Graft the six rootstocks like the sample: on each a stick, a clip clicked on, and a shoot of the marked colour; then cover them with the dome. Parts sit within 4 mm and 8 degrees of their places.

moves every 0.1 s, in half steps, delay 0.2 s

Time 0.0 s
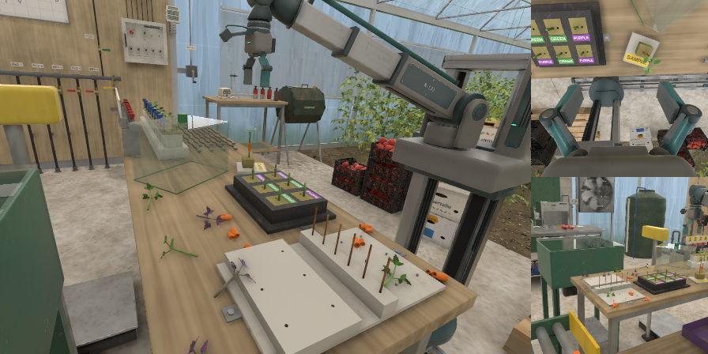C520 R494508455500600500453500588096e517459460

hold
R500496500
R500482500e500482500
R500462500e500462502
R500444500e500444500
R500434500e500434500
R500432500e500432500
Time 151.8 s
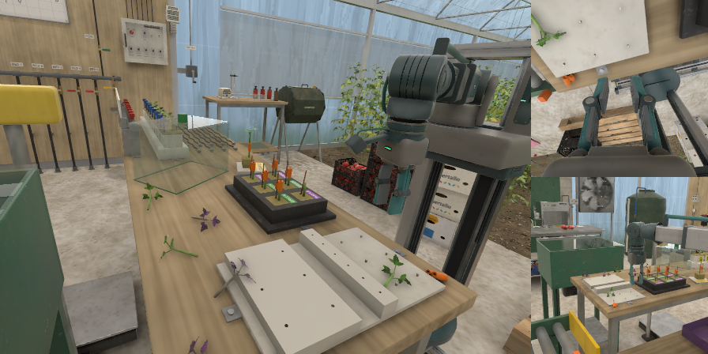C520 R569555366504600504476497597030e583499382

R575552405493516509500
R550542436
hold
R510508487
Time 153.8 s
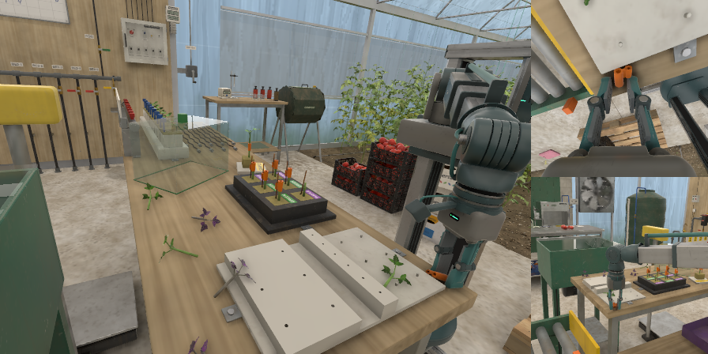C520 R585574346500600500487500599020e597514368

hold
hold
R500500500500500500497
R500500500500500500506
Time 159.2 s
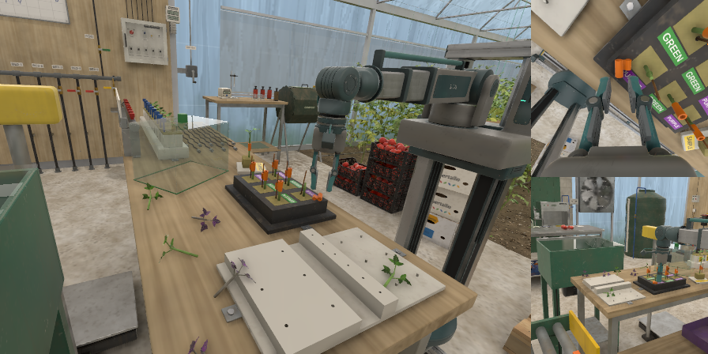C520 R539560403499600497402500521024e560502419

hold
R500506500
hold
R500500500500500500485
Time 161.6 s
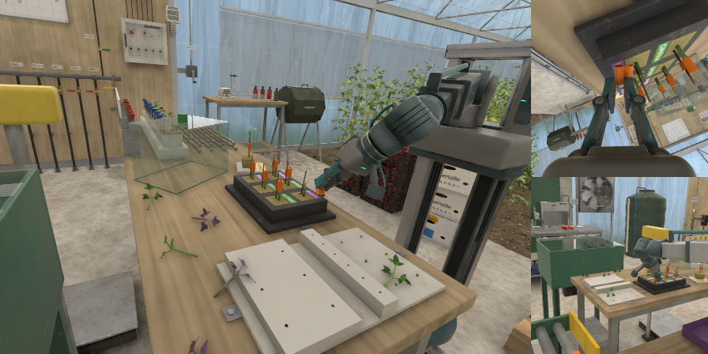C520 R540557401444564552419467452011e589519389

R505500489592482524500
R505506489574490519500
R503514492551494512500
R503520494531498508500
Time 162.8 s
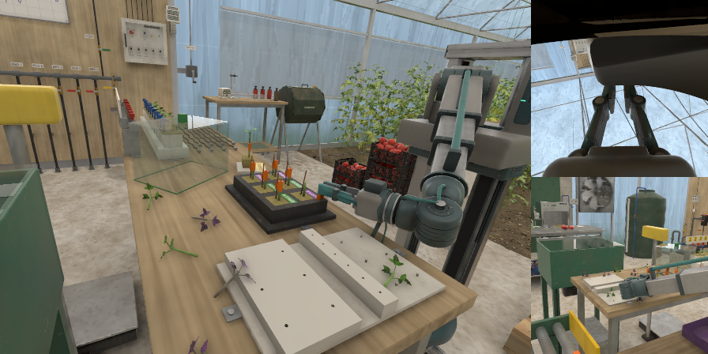C520 R541560398426505567433500426015e596548380

hold
hold
R498498500495500495500
R496496501475500475500
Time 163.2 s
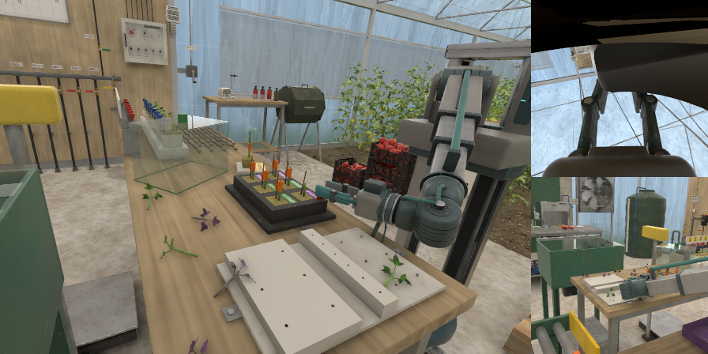C520 R541560398426505567433500426033e596548380

R494494503451500454500
R494492503434502435500
R494492501424502428500
R494494499423502424500
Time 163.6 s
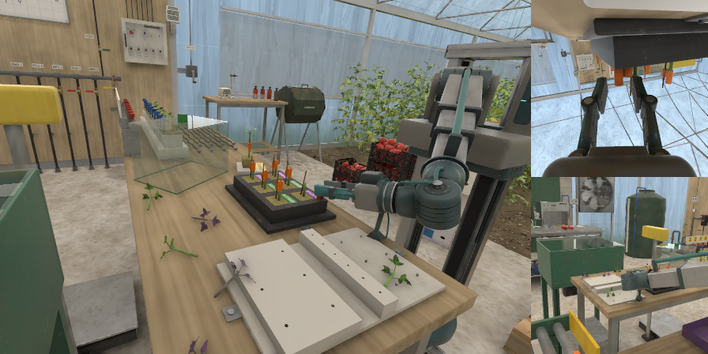C520 R540559399430532564432499427033e593534382

R496496498421502423500
R496498498421504423500
R496500498421504421500
R494502497421504421500
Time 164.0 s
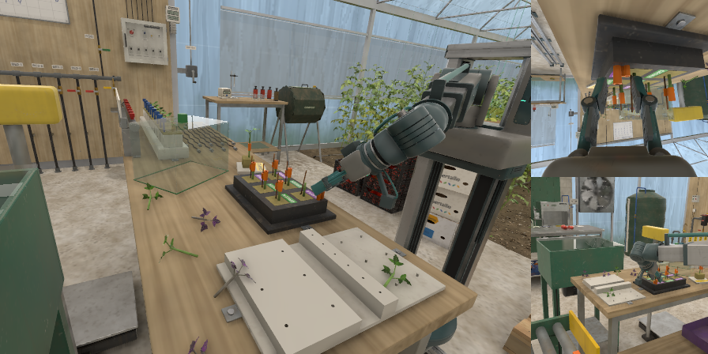C520 R539559399456580541430498429033e580511394

R494504497427504426500
R494502497447502445500
R496500498468502468500
hold
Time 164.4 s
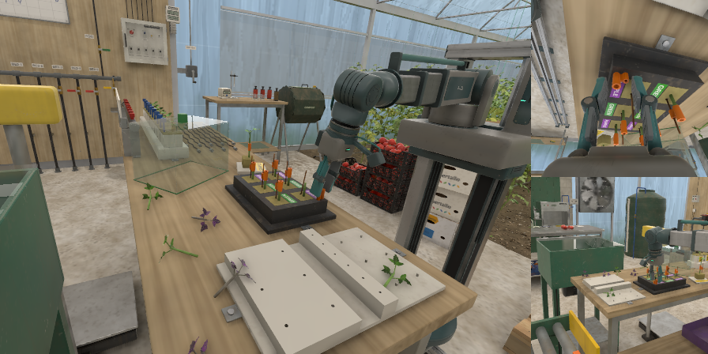C520 R538559399494600506427500431033e561502411

hold
hold
hold
R502510500500506500500
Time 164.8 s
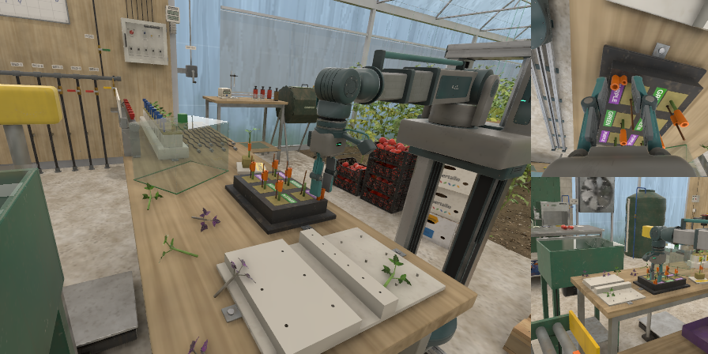C520 R538559399500600500427500431033e558501414

R502520500500510502500
R502522500500510502500
R502518500
hold
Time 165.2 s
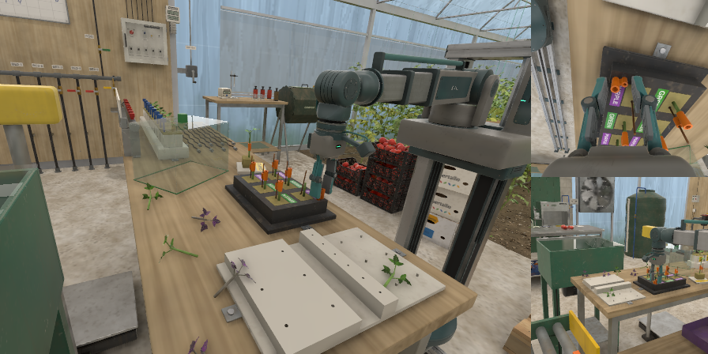C520 R538562399500600500425500434033e559503414

hold
hold
R500500500500500500487
hold
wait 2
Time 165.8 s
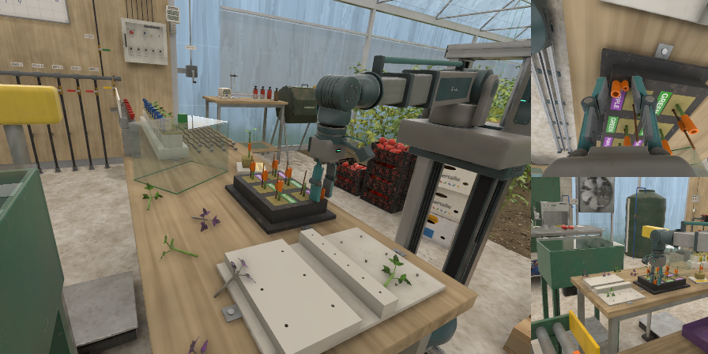C520 R538563399499600500424499435033e559504414

hold
hold
hold
R500500500500500500496
hold
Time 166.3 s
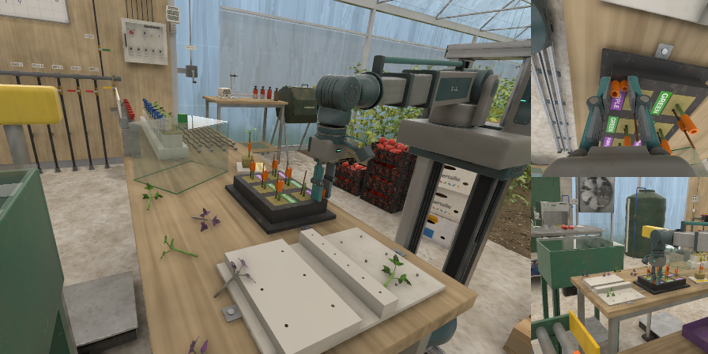C520 R538563399499600500424499435022e559504414

hold
R500478500500522500500
R498458500500546498500
R498442502500574498500
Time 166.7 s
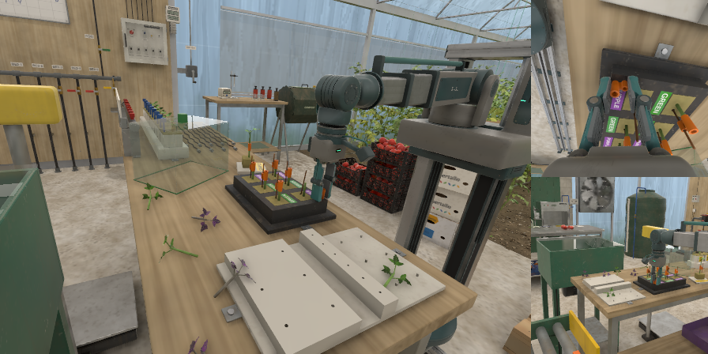C520 R538562399499600500423500437022e559504414

R498438502500592498500
R498440502500608500500
R496442503500616500500
R489450505502622500500
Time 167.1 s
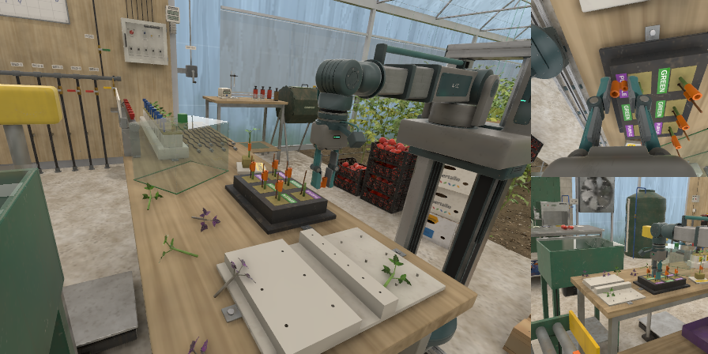C520 R538554399500600500405500470022e558498414

R483456506502624498500
R473468507502624498500
R466476510500622500500
R463486509500616500500
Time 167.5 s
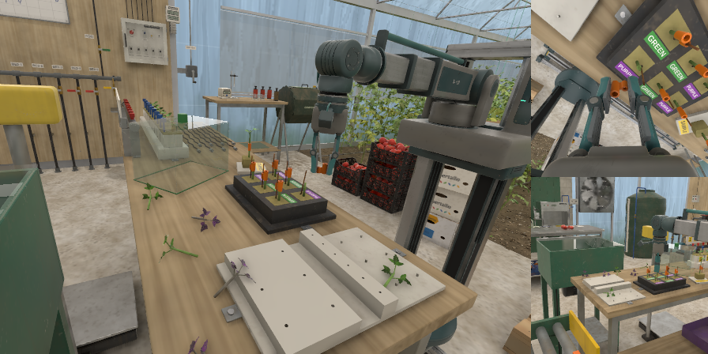C520 R536545400501600501410500543022e556490414

R465494510500604500500
R475500507502574500500
R485500504
hold
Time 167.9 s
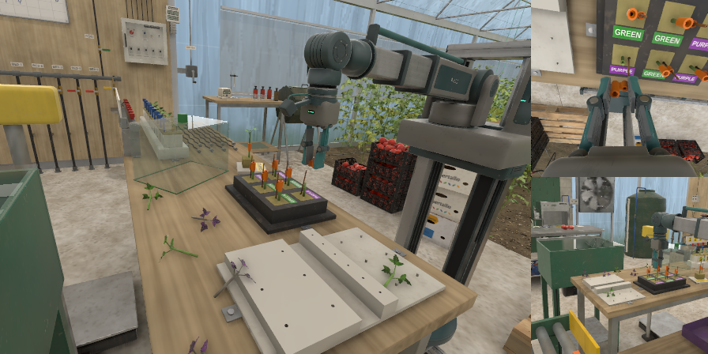C520 R531543401501600501444500583022e551488415

hold
hold
hold
R500502500
R500506500
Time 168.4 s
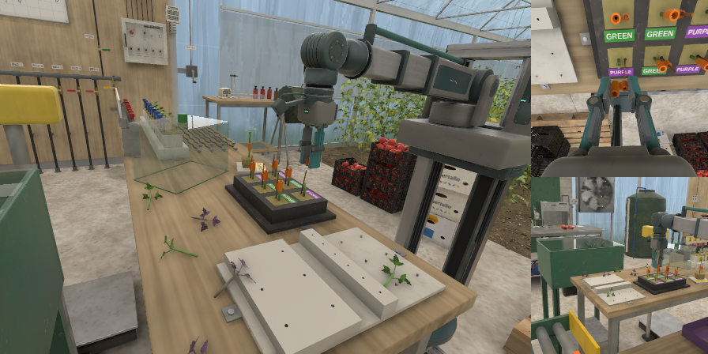C520 R529543401501600501454499589022e550488415

R500510500
R500512500
R500514500500502502500
R500514500
R500514500
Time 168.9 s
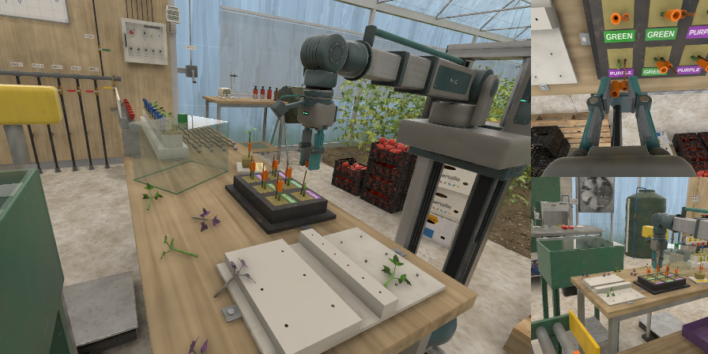C520 R529545402501600501454499589022e550490415

R500514500500500500500
R498514500
R498514502
R496514501
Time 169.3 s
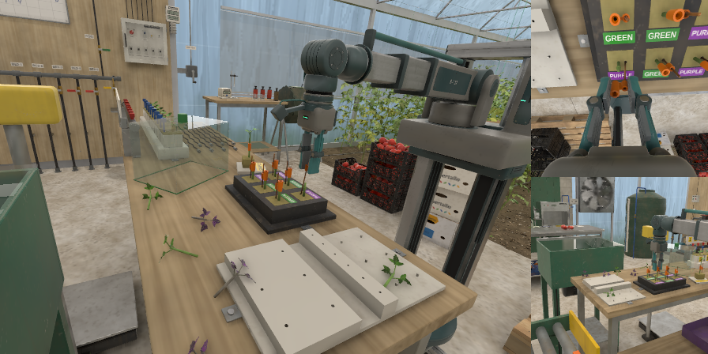C520 R529547401500600501455499589022e550492415

R496514501
R496514501
R496514501
R496514503
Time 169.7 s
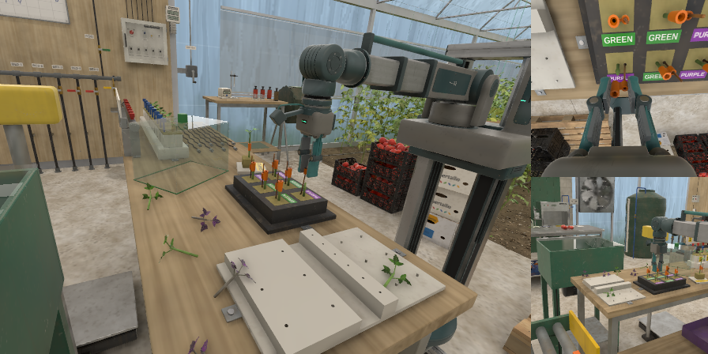C520 R529550402500600501455499589022e549493415

R496514501
R496514501
R498514500
R498514500500500500490
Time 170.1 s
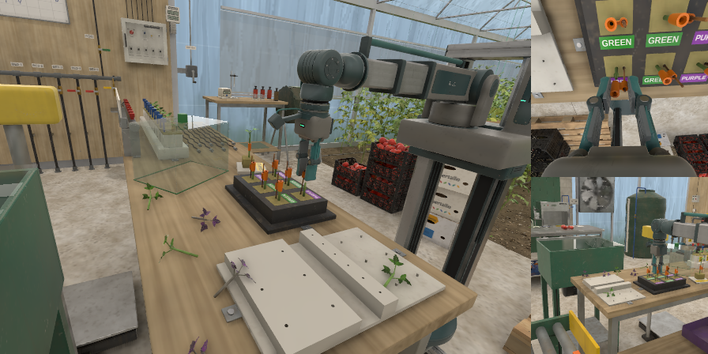C520 R528552402500600501455499589022e549495415

R500514500
R500516500
R500516500
R500516500
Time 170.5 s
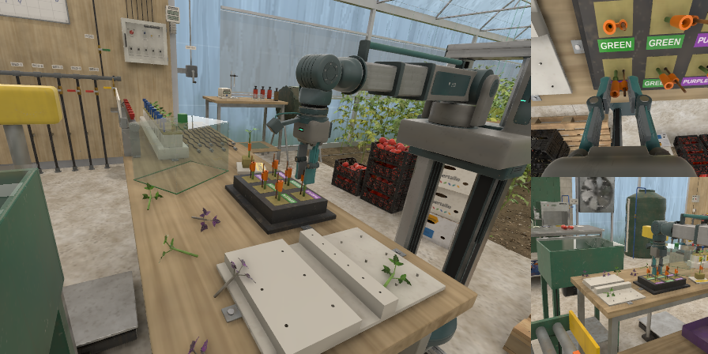C520 R528554402500600501455499589022e549497415

hold
hold
hold
R500506500
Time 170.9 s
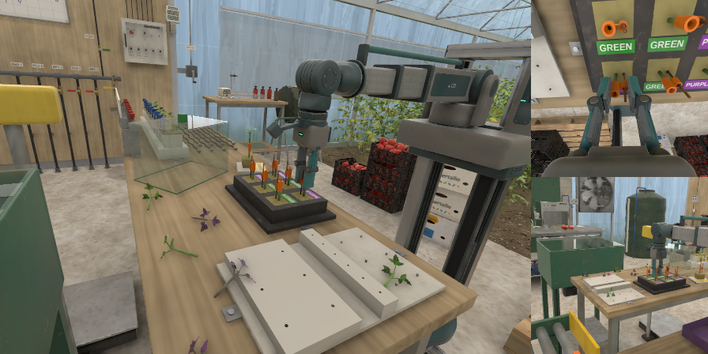C520 R528556402500600501455499589022e549499415

R500508500
R500512500
R500514500
hold
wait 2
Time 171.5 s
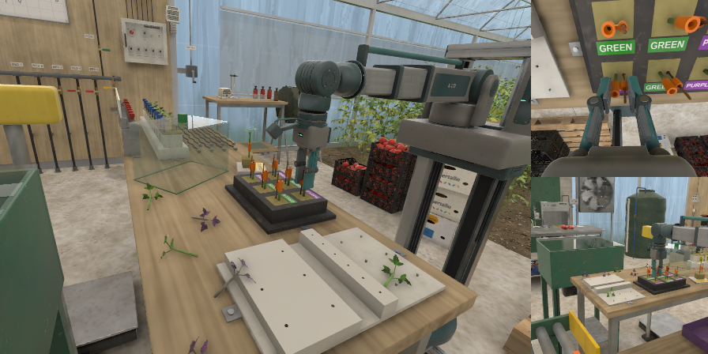C520 R528556402500600501455499589022e548499415

hold
R500506500
R502500500
R502496500
hold
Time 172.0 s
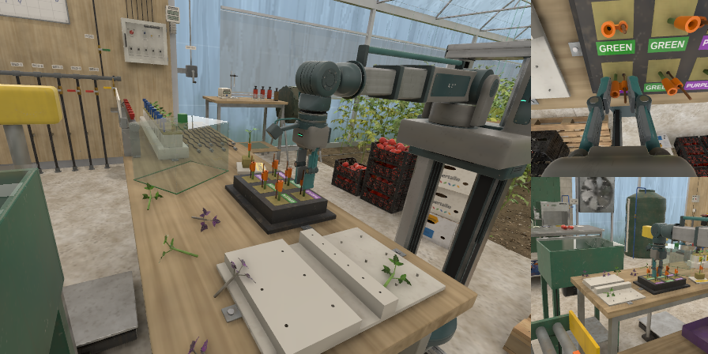C520 R528557402500600501455499589022e549499415

hold
hold
R500500500
hold
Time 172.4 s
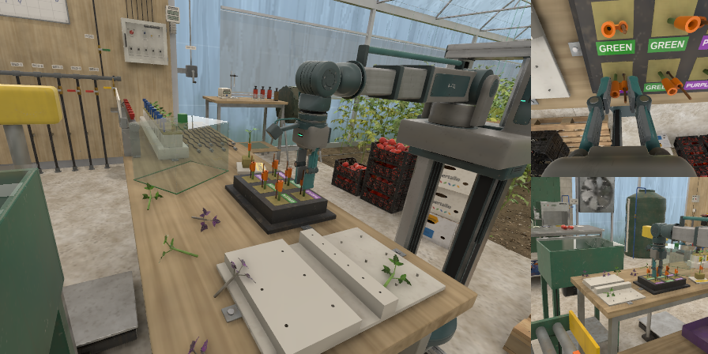C520 R528557402500600501455499589022e549499415

hold
hold
R500500500500500500511
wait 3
R500500500
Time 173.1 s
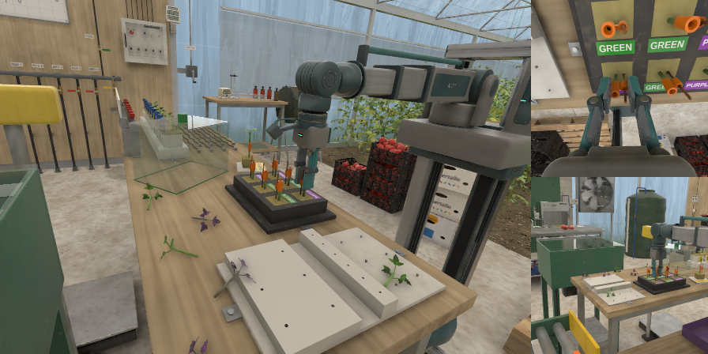C520 R528556402500600501455499589028e549499415

hold
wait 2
R498472500500496500500
R492446497500492500500
R477430491502478500500
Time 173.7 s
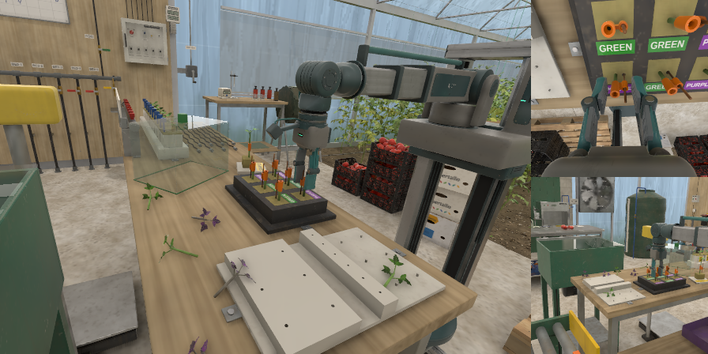C520 R528556402500600501455499589033e549499415

R458434485504460502482
R431450473507434505500
R408466464509412505500
R389482456512396503500
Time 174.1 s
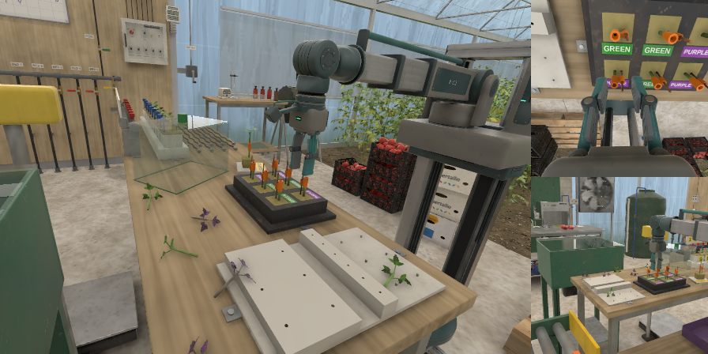C520 R522545400498600503439497579030e544490412

R375498450516388504500
R370514445518382502500
R370528445520380501500
R376540448520378501500
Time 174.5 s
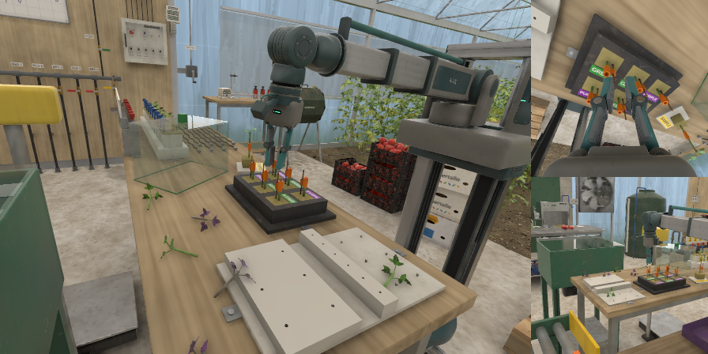C520 R506544393494600507408492539015e533488405

R383552455522380499500
R392562464524384499500
R403572472524388499500
R414576479522402499500
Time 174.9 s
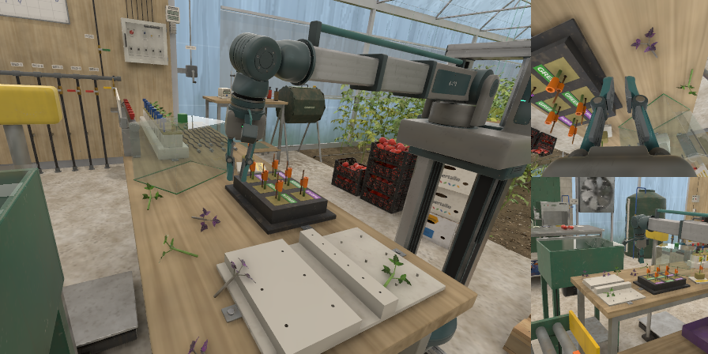C520 R485551384487598513406492466015e513496391

R429578487518418498500
R453556492512446498500
hold
hold
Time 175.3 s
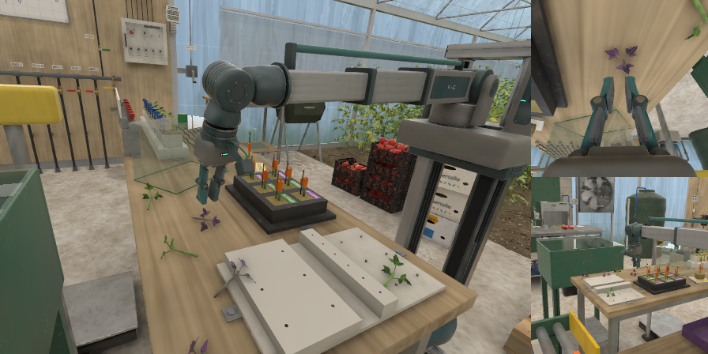C520 R472563381481597516433499426015e504506386

hold
hold
hold
R498514502
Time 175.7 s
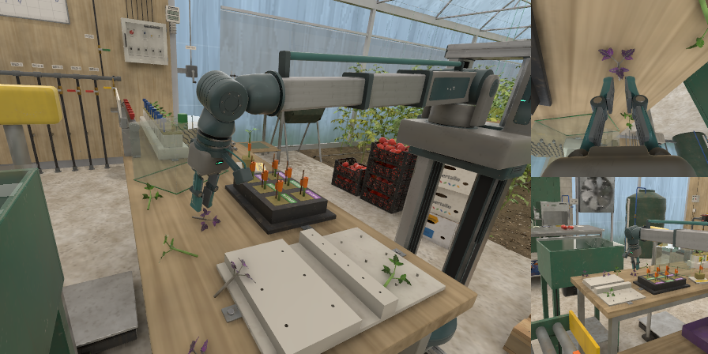C520 R471564381480597516436500423015e503508386

R496528503
R493538507500502500500
R493538507
R493530505
R496522503
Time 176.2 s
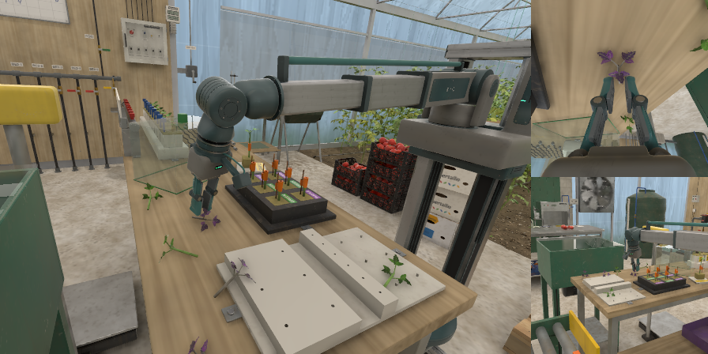C520 R471569382481597516436500423015e503512386

hold
hold
hold
R500502500500500500492
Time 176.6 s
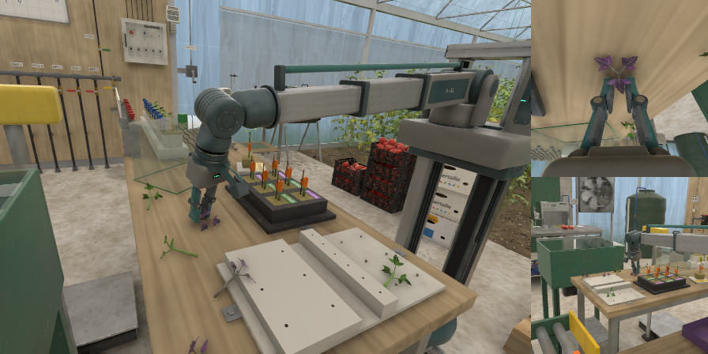C520 R470572383480597517436500423015e502515387

hold
hold
hold
hold
hold
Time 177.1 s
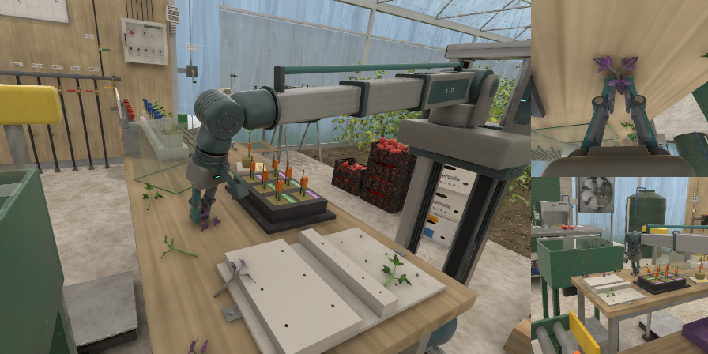C520 R470572383480597516436500423005e502515387

hold
hold
R502480502499504504500
R505460507497512508500
R512446516492526515500
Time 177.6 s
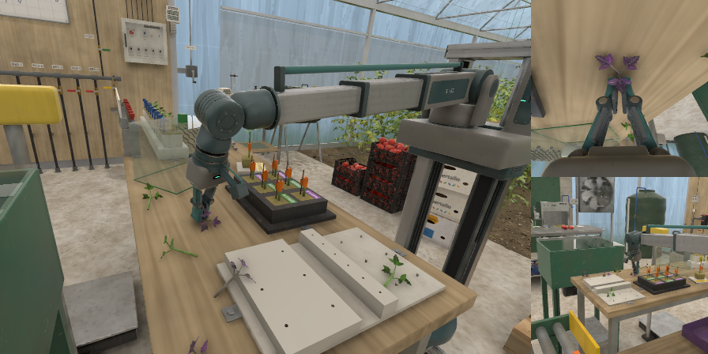C520 R470572383480597516436500423004e502515387

R521444527487542523500
R529452540478564533500
R538458551470580543500
R545462558462590548500
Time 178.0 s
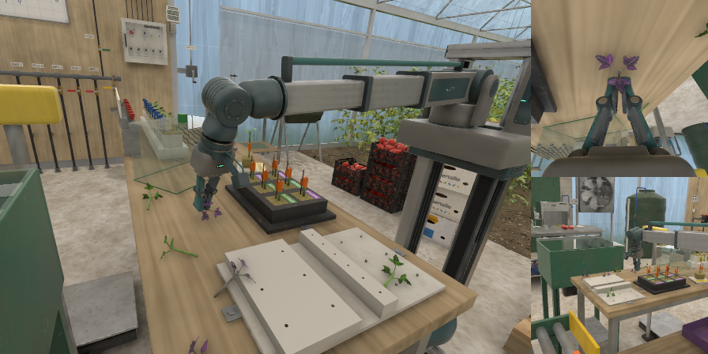C520 R472564385475595516425491434004e509508391

R547462562455596551500
R548462565447596552500
R548462565441596551500
R548462565437592551500
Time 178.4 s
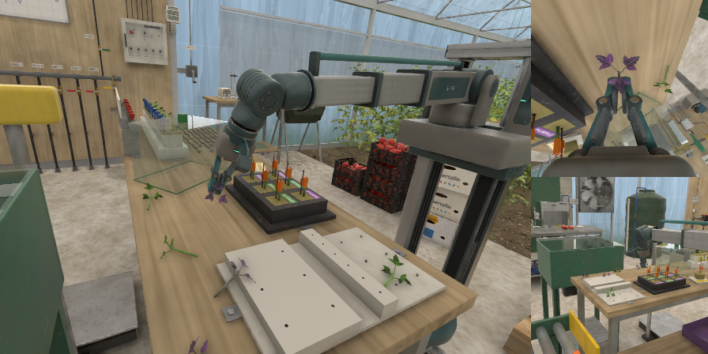C520 R478559393460591513410464474004e522506399

R548462565433590550500
R548462565427586549500
R549462563421582548500
R548464565417578548500
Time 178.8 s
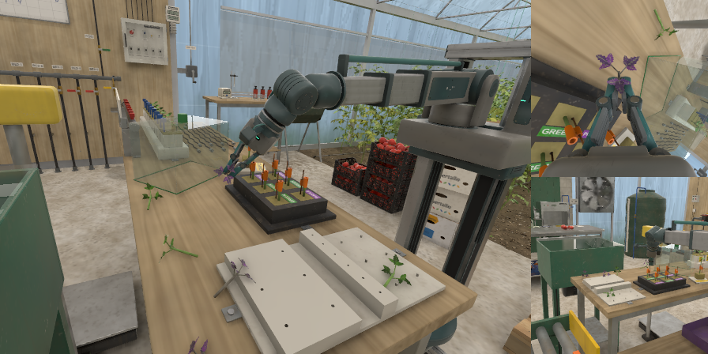C520 R486552405439579510430441541004e544506414

R549464563414574545500
R547468560414566544500
R545472556416558540500
R538486547427548533500
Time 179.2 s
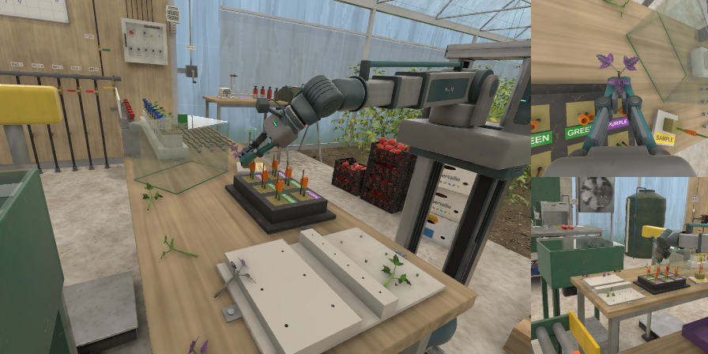C520 R494546415424565506472459587004e560508426

R529498538442536527500
R517504522464522518500
R509504511
R503502504492504503500
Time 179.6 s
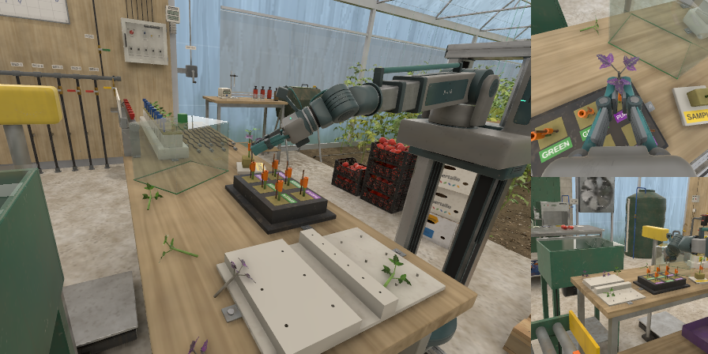C520 R499544423415552504501493600004e570512434

hold
hold
hold
R500504498
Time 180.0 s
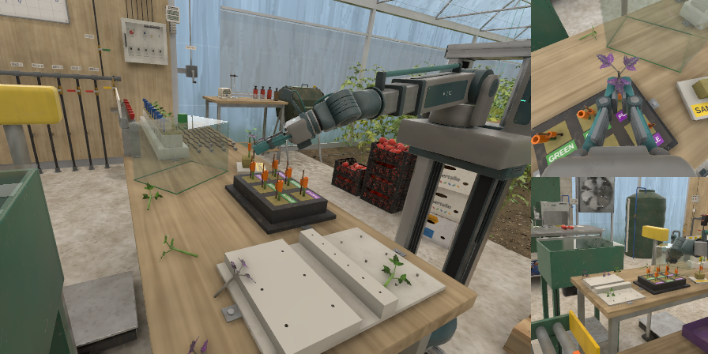C520 R500544424414550504504498600004e570512434

R500508498
R500512498
R500512500
R500514500
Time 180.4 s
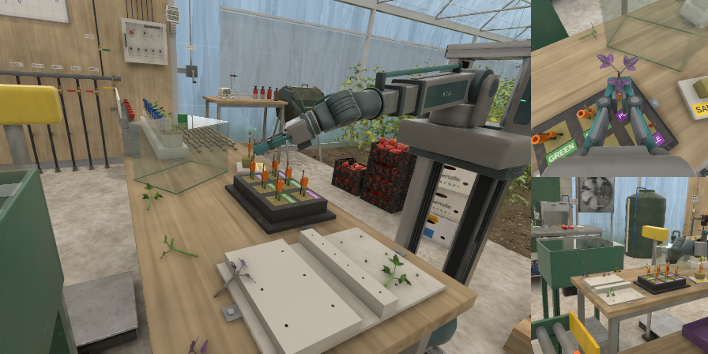C520 R500545423414550504504498600004e570513434

R500514500
R500514500
R500514500
R500516500500502500500
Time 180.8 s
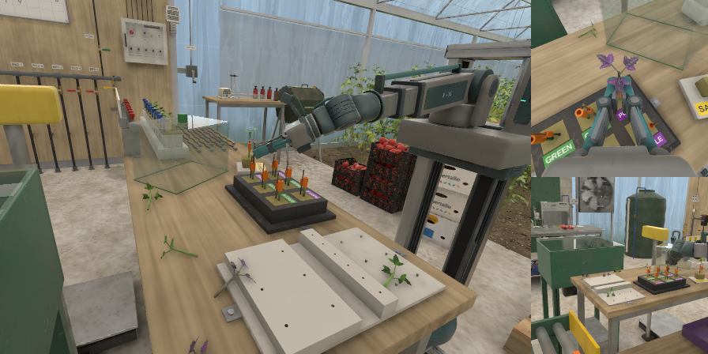C520 R500547424414550504504498600004e570515434

R500516500
R500512500
R500508500
hold
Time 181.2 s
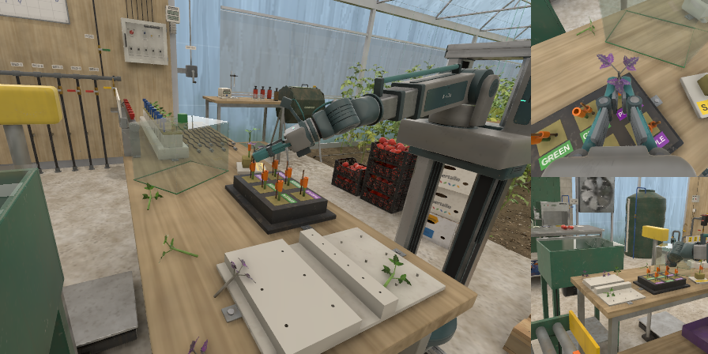C520 R500550424414550505505498600004e570517434

hold
R500500500500500500507
hold
hold
hold
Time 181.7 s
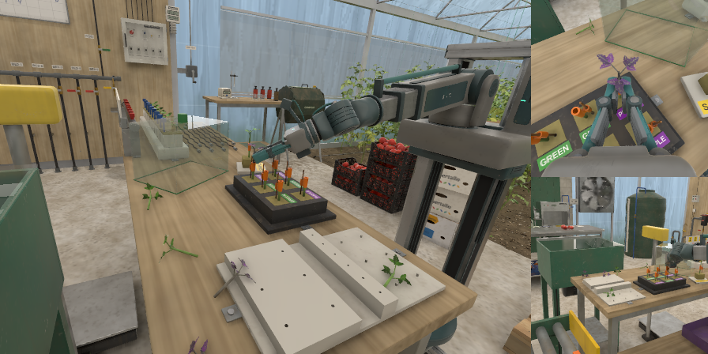C520 R500550424414550505505498600005e570517434

R500500500
hold
hold
hold
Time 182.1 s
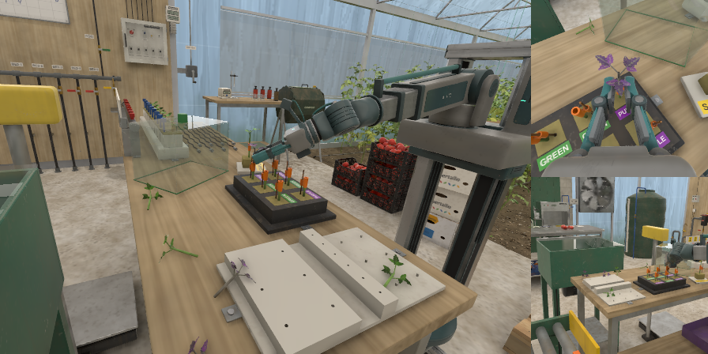C520 R500550424414550505505498600013e570517434

hold
R527490497
R549482494
R559472481499498490500
